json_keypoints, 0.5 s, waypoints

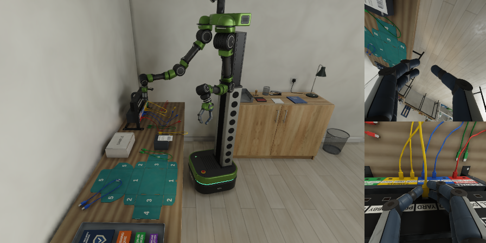R 667 -215 981, 6 5 -100, 15 99 6, 7, tips 0 -13 145, 12 11 146, -12 13 147. L 281 428 1020, 33 34 -88, -94 6 -33, 22, tips 0 20 146, 12 -19 147, -12 -19 147. Base. Camera 734 1659 1706, -20 -86 -46, -97 23 -1
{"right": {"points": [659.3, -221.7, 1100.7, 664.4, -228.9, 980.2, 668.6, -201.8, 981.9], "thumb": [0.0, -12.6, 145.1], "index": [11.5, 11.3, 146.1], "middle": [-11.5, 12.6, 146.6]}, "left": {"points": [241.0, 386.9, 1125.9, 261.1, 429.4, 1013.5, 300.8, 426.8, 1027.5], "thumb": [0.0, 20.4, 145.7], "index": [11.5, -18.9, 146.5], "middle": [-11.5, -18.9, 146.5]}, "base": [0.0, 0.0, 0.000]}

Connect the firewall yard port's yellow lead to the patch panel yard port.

{"right": {"points": [665.6, -224.4, 1100.1, 677.3, -229.1, 980.3, 680.3, -209.3, 981.5], "thumb": [0.0, -0.8, 140.1], "index": [11.5, 2.3, 143.1], "middle": [-11.5, 1.6, 142.6]}, "left": {"points": [240.7, 386.9, 1125.9, 261.0, 429.4, 1013.6, 300.3, 426.9, 1027.5], "thumb": [0.0, 20.0, 145.8], "index": [11.5, -18.7, 146.8], "middle": [-11.5, -18.7, 146.8]}, "base": [0.1, 0.0, 0.000]}
